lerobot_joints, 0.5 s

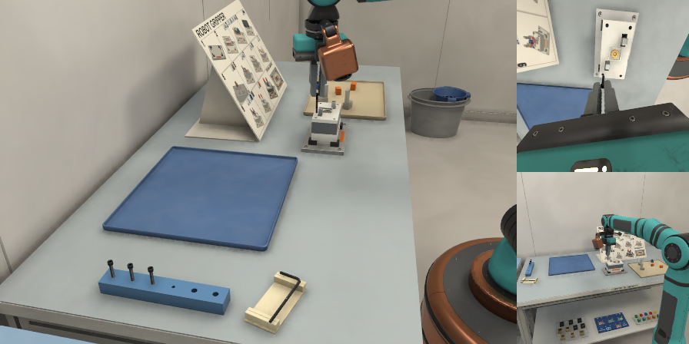R joints -23 -2 96 0 85 -98, 590 225 140, 1 0 -100, -86 -51 -1, 7. Camera 254 1189 495, 39 -78 -48, -90 -44 -2
{"j1.pos": -23.1, "j2.pos": -2.5, "j3.pos": 96.2, "j4.pos": -0.1, "j5.pos": 85.4, "j6.pos": -97.8, "grip.pos": 6}

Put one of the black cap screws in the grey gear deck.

{"j1.pos": -23.0, "j2.pos": -3.0, "j3.pos": 98.2, "j4.pos": 0.0, "j5.pos": 82.4, "j6.pos": -97.9, "grip.pos": 0}
